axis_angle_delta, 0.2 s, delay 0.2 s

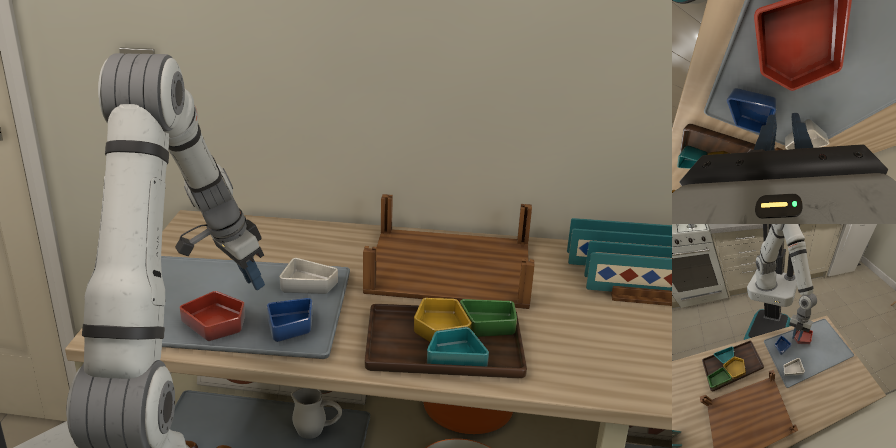R 495 303 96, 32 -6 -94, 15 99 -1, 22. Camera -283 -778 888, 60 66 -46, 73 -68 -1

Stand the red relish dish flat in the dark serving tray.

position: -6.1 7.8 -1.1; rotation: 0.05 0.13 0.99 6.5
